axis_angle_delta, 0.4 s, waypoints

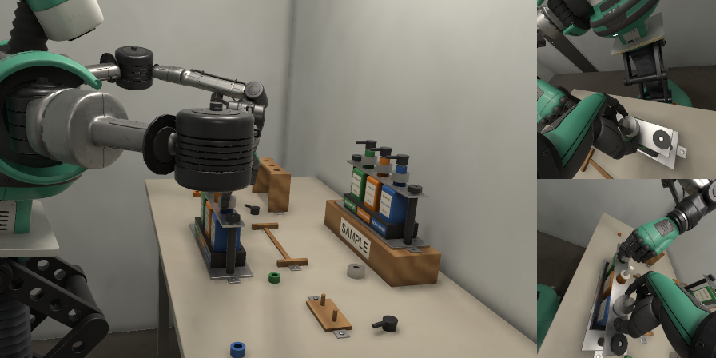R 413 -84 948, -10 5 -99, 52 85 -1, 30, tips 15 16 124, 15 78 125, 6 44 69, -10 41 61, -22 40 55. L 451 65 948, -6 12 -99, 85 52 1, 29, tips 14 -16 124, 15 -77 125, 7 -44 70, -10 -40 62, -22 -40 55. Base. Camera -45 -1045 1293, 48 83 -27, 87 -49 6

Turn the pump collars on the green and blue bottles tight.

right position: 0.1 0.1 0.0; rotation: 0.00 0.01 1.00 47.8; gripper: 3.0; thumb: 0.0 0.0 0.0; index: 0.0 0.0 0.0; middle: 0.0 -0.1 0.5; ring: 0.0 0.0 0.4; little: 0.1 -0.1 0.5
left position: 0.0 0.1 -0.1; rotation: 0.00 -0.01 1.00 48.9; gripper: 2.9; thumb: 0.0 0.0 0.0; index: 0.0 0.1 0.0; middle: 0.0 0.0 0.4; ring: 0.0 0.0 0.3; little: 0.1 0.1 0.5
base: 0.0 0.0 0.0
